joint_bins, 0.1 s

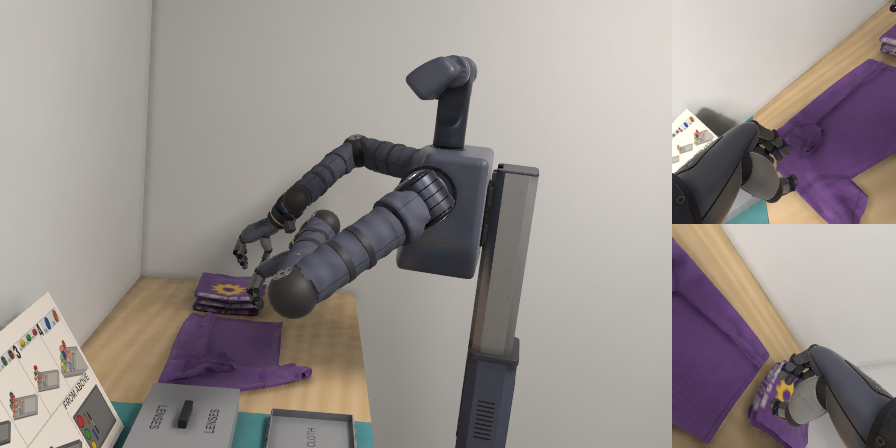R joints 94 38 -114 113 42 -67 67, 541 -146 978, 8 -29 -95, 95 32 -2, 28, tips 15 25 124, 21 68 125, 4 69 125, -12 69 122, -28 71 110. L joints 48 43 -72 140 22 -109 91, 394 144 978, 0 0 -100, -97 -24 0, 28, tips 15 -25 124, 21 -68 125, 4 -68 125, -12 -69 121, -28 -71 109. Torso joints 772. Base. Camera -98 1748 1536, 21 -95 -21, -97 -24 9

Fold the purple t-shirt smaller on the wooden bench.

125 132 127 132 123 131 130 78 128 128 128 128 128 128 128 128 128 128 128 128 128 128 128 124 130 122 131 121 132 127 81 128 128 128 128 128 128 128 128 128 128 128 128 128 128 128 128 128 128 128
